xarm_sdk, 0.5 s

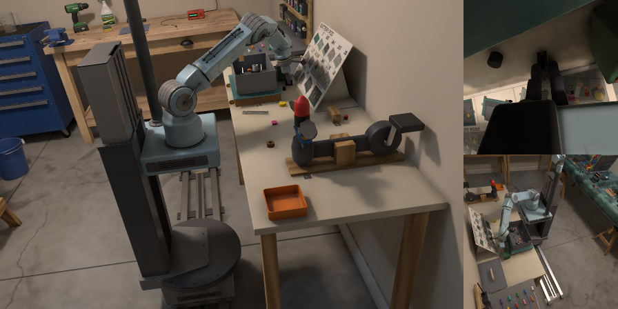R 559 442 843, 17 -2 -99, 16 99 0, 12. Base. Camera 214 -1300 1539, 1 85 -52, 99 -8 -11
arm.set_servo_cartesian([558.9, 442.1, 842.6, 179.8, 9.7, 170.7])
arm.set_gripper_position(137)
base.move(0.0, 0.0, 0.0)

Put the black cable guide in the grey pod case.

arm.set_servo_cartesian([558.9, 442.1, 863.6, 179.8, 9.7, 170.7])
arm.set_gripper_position(2)
base.move(0.0, -0.2, 0.0)
